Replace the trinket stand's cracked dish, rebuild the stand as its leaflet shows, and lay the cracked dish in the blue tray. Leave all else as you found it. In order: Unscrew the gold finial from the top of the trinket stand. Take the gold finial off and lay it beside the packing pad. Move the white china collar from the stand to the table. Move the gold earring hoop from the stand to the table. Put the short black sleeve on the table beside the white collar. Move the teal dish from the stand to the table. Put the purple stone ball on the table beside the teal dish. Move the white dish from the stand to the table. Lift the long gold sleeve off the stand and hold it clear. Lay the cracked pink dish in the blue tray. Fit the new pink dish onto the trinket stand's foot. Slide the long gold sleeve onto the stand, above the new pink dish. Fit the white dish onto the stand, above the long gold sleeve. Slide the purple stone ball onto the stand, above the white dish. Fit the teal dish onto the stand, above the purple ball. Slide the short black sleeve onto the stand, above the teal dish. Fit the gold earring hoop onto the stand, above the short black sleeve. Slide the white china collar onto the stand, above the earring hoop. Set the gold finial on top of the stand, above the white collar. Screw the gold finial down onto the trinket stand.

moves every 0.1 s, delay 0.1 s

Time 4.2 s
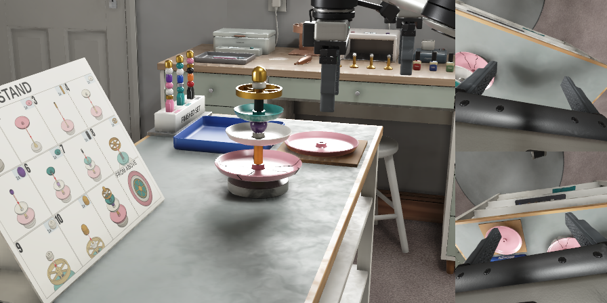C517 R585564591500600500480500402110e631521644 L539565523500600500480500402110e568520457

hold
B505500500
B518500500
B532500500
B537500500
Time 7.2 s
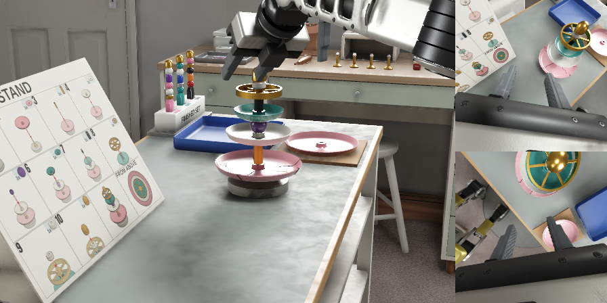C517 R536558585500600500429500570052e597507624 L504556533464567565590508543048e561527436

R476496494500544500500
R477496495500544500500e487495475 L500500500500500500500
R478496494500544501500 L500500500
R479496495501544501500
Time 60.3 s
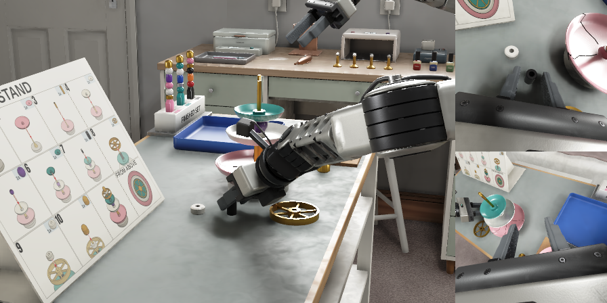C517 R534556623429564471463500593045e640540657 L501615546450564558576500566036e551553452

Re500501500 L515466498500501500500e503477489
L515460508500503500500e501471497
L513459518500504500500e499470506
L511459524500504499500
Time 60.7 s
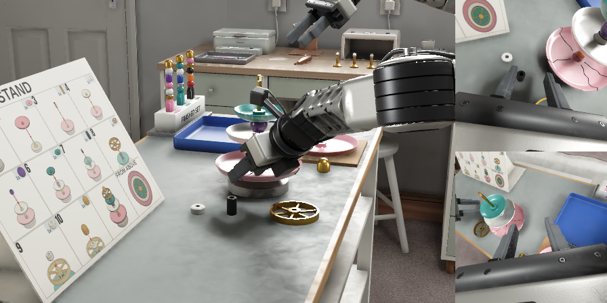C517 R534556623429564471463500593045e640540657 L507600547451564559577500564046e552544448

L511459526500504499500
L511460527500504500500
L512462528500505500500
L513467530500506500500e500478522
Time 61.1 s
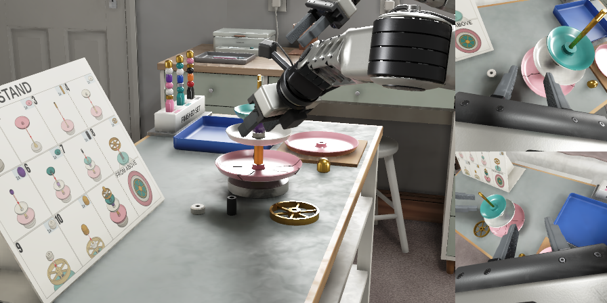C517 R534556623429564471463500593045e640540657 L511583558455564562581500559046e551533454

L513476532500507500500e499484525
L512487529500506500500e498493522
L508496521500505500500e498498516
L505501512
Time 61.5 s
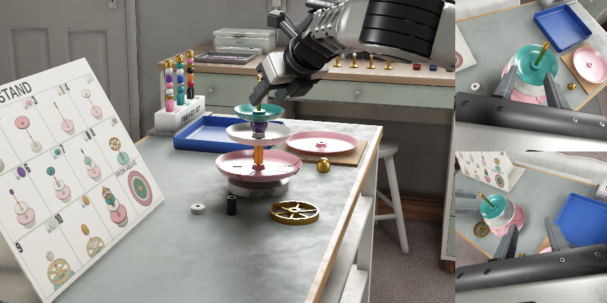C517 R534556623429564471463500593045e640540657 L517574571461565566586500551046e551527464

hold
hold
hold
hold
L496506506
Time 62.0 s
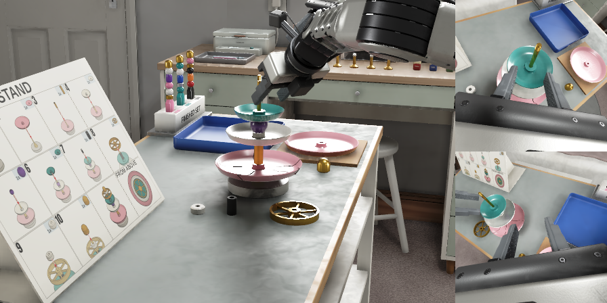C517 R534556623429564471463500593045e640540657 L518574573462565566587500550046e550527466

L492512513
L491516516500501500500
L492515515
L494511510
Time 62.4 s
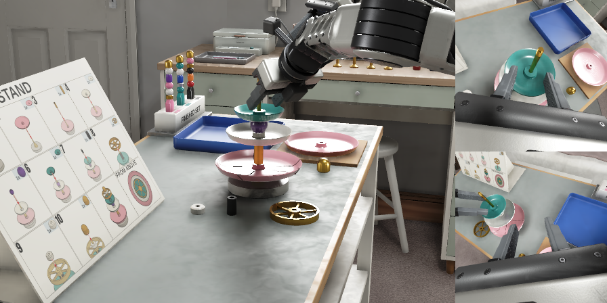C517 R534556623429564471463500593045e640540657 L515579577462565566587500549046e549530471

L496506506
hold
L500501501
L500500500500500501466
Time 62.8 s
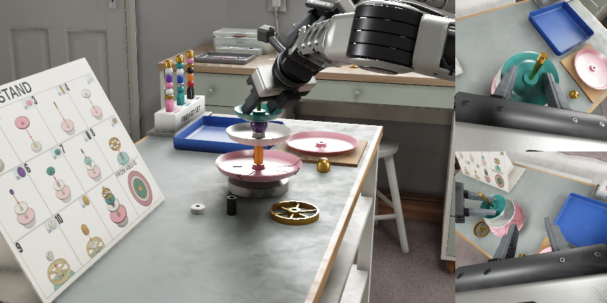C517 R534556623429564471463500593045e640540657 L513582580463564567587500549046e549532474

hold
L500500500
hold
L500498500
L500489500
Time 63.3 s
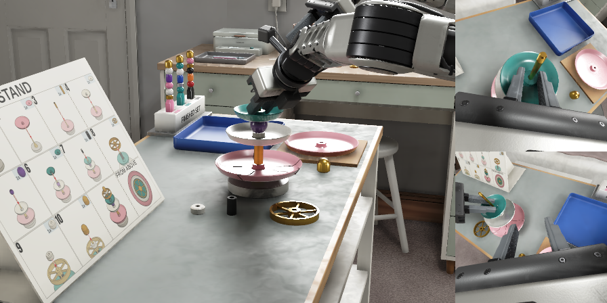C517 R534556623429564471463500593045e640540657 L513582580462564567587501549023e549532474

L500478500
L500465500
L500456500e506478499
L500457500
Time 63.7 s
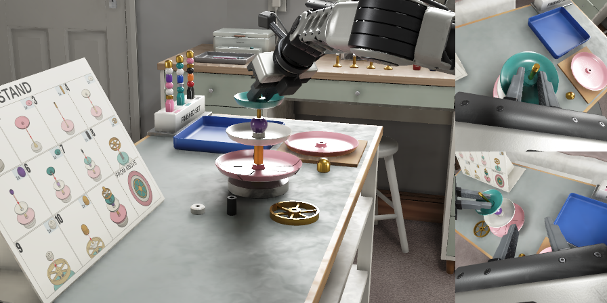C517 R534556623429564471463500593045e640540657 L513573580462564567587500549023e550528474

L501463497500499500500
L501474485500497499500
L502486471500494500500
L503505462501494500500
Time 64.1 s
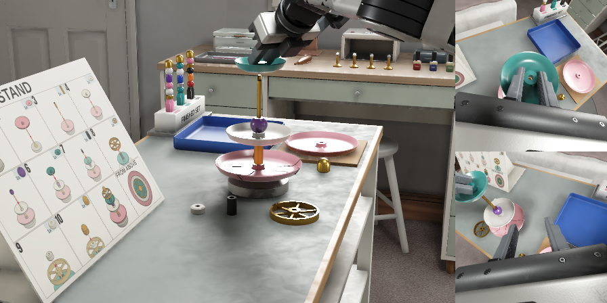C517 R534556623429564471463500593045e640540657 L513558578461565566586500551023e552521471

L503522459500495500500
L503532460500496500500e504509465
L503535461500496500500e505511466
R500500500 L503536462500497500500
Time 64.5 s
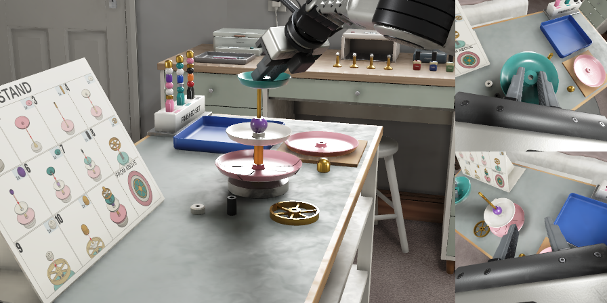C517 R534556623429564471463500593045e640541657 L515564561455564563582500558023e554521456

L503536462500497499500
L503536462500497499500
L503535462499497500500
L503535462499497500500e512520471
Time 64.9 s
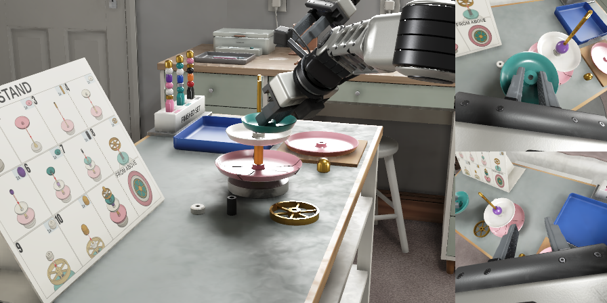C517 R534556623429564471463500593045e640540657 L516580544453564561579500562023e557530442

L503536462500497500500e515519470
L504536462500497500500
L503536463500497500500
L502538468500497500500
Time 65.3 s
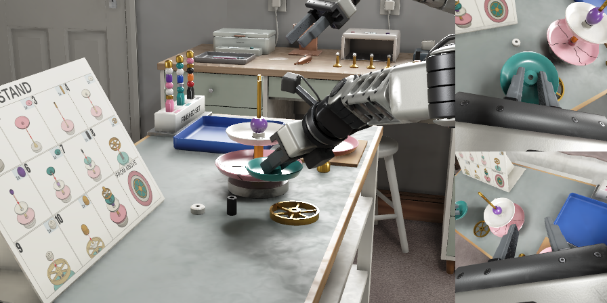C517 R534556623429564471463500593045e640541657 L517593530450564559576500565023e563539429

L502540474500497500500
L501537484
L501530493e501515500
L500520499e498509503
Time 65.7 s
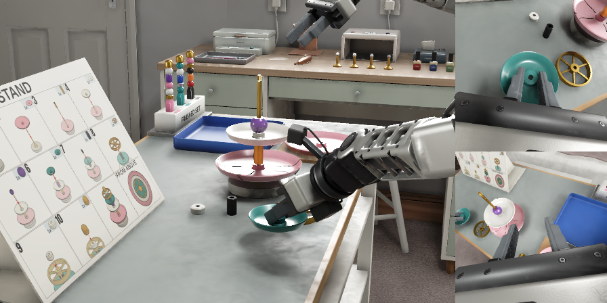C517 R534556622429564471463500593045e640541657 L518612516448564557573500568023e569550422

L500512500e499507502
L500505500e501507500
hold
hold
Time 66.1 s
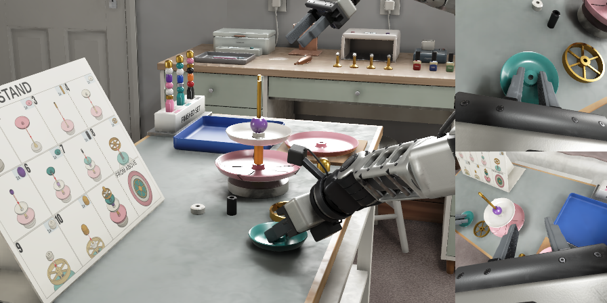C517 R534556623429564471463500593045e640540657 L518618516448564556573500568023e568554422

L500501500500500500519
hold
hold
hold
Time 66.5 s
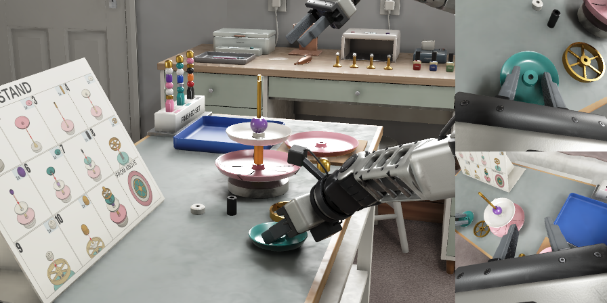C517 R534556623429564471463500593045e640540657 L518618516448564556573500568042e569554422

L501498499
L505491494
L510482492500500500514
L510475505500502500500
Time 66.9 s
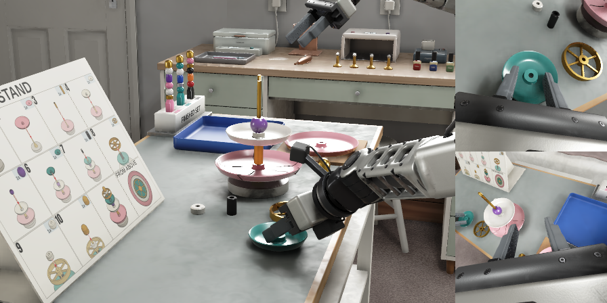C517 R534556623429564471463500593045e640540657 L520616514448564556573500568055e570553421

L506471523500504500500
L501472538500505500500e476483523
L497475545500505500500e472482532
L496477547500505500500
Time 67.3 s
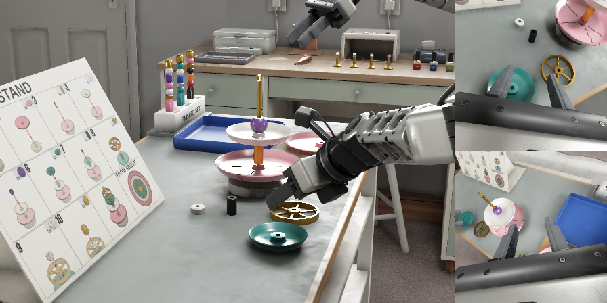C517 R534556623429564471463500593045e640540657 L522604525451564559577500564056e566548424

L496478548500505500500
L496478548500505500500e478484541
L496477547500505500500
L496477547500505500500
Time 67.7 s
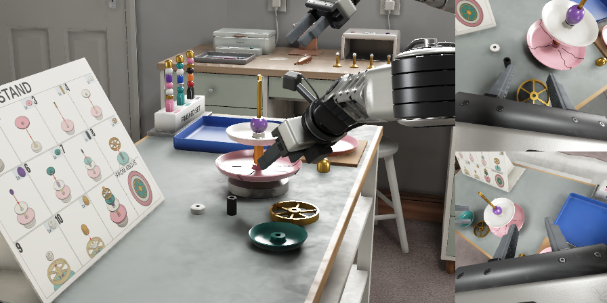C517 R534556623429564471463500593045e640540657 L520594546456564563582500558056e555541441

L496478547500505500500e489482540
L496480544500505500500
L496481539500504500500
L497485529500503500500
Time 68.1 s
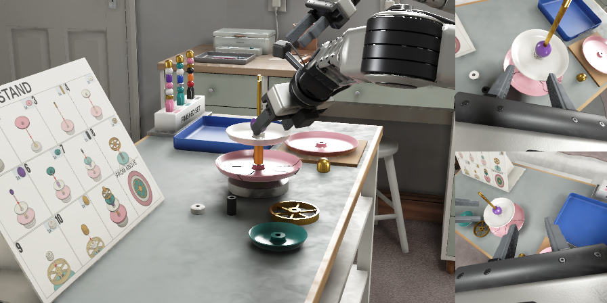C517 R534556623429564471463500593045e640541657 L518585566461565565586500551056e550534458

L498491518
L499496508501501500500
hold
L500500500
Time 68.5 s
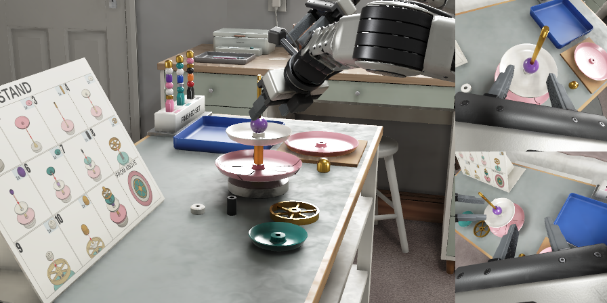C517 R534556623429564471463500593045e640540657 L518582573462564567587500549056e549531466

hold
L499501501
L496506506
L493512512
L492516515
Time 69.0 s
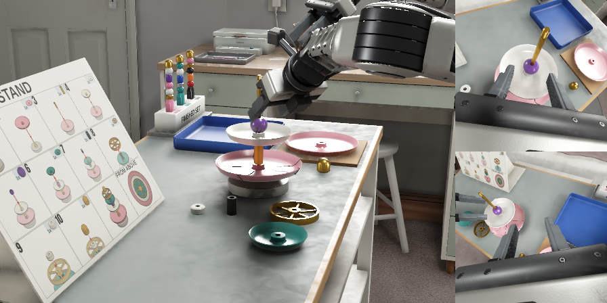C517 R534556622429564471463500593045e640540657 L517582573462564567587500549056e549532467

L492515514
L494511510
L496506506e500500508
L498502503e500499505
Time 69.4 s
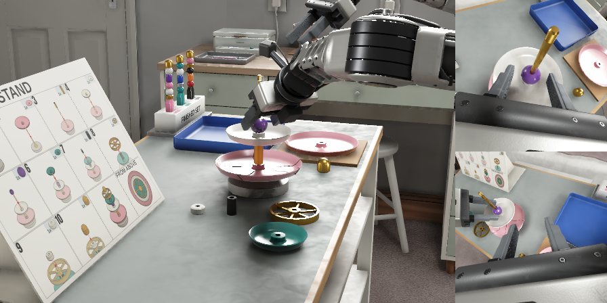C517 R534556623429564471463500593045e640541657 L514589580463564567587500549056e548537474

Le500499502
hold
L500500500500500500466
hold
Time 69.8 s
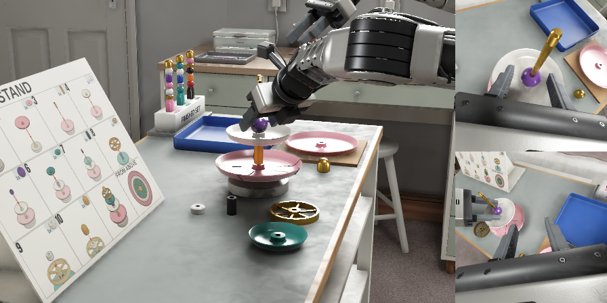C517 R534556623429564471463500593045e640540657 L513589580462564567587500549056e548536475

hold
hold
L500499499
L500491499
L500481500
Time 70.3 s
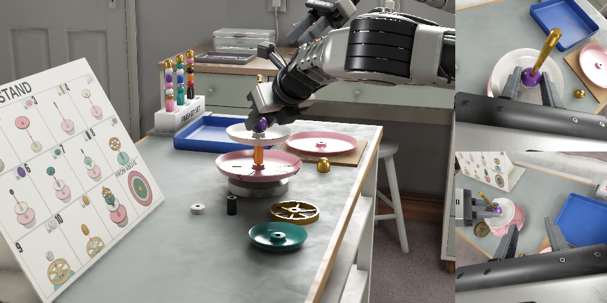C517 R534556623429564471463500593045e640540657 L513589580463564567587500549032e548536475

L500468500
L500459500
L500456500
L500457500
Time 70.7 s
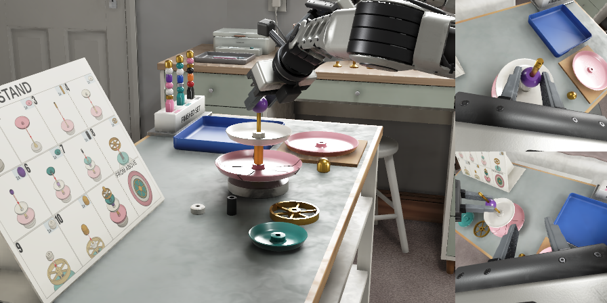C517 R534556623429564471463500593045e640540657 L513577580462564567587500549032e549530474

L500462500
L500468498e506483499
L497478487500496501500e506484491
L494489475500493501500
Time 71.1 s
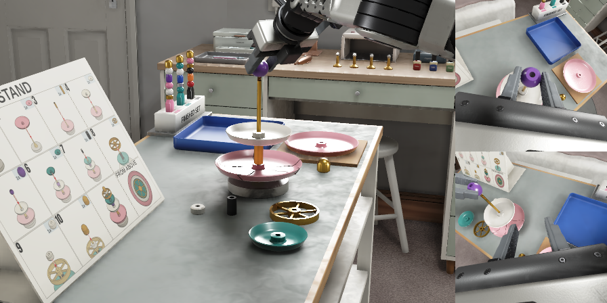C517 R534556623429564471463500593045e640541657 L513560580462564567587500549032e551523473

L492510467500493500500
L491529465500494499500
L491539467500495500500
L492541468500496500500
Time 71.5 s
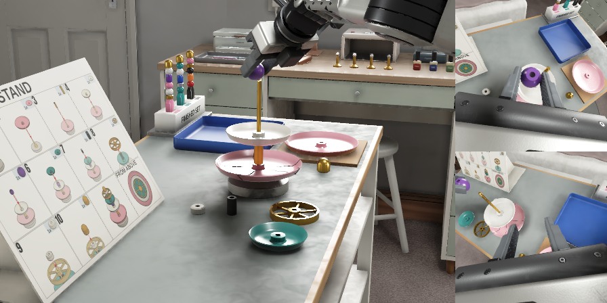C517 R534556623429564471463500593045e640541657 L510563567456564563582500558032e552522463

L493541468500496500500
L493541468500496500500e501519478
L492541468500496500500e502519479
L492541469499496500500
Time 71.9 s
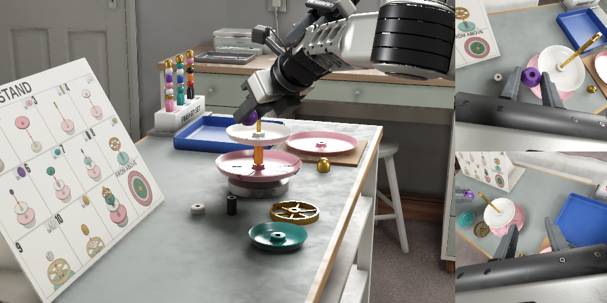C517 R534556623429564471463500593045e640541657 L507579555452564560578500562032e552531452

L493541469499496500500
L493541469500496500500
L493542473500497500500
Re501500500 L495543479500497500500e504526490
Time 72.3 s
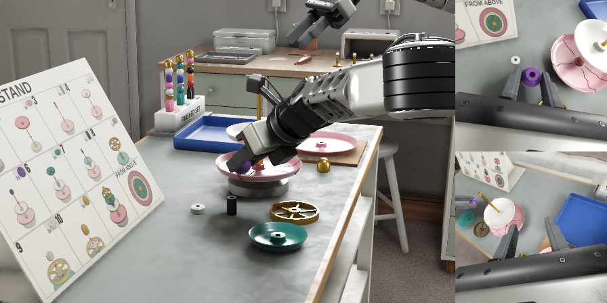C517 R534556623429564471463500593045e640540657 L503599540448564557574500567032e554542443

L497538488
L499530495
L500520498
L500512500
